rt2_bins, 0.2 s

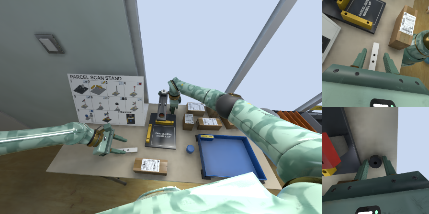R 580 -189 12, -1 0 -100, 98 -20 -1, 41. L 362 125 68, -8 -64 -77, -99 13 0, 49. Base. Head -12 49. Camera 134 -16 592, 64 -13 -76, -20 -98 0

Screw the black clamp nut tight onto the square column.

0 128 128 128 128 128 128 253 128 128 128 128 128 128 142 128 128 128 128 128
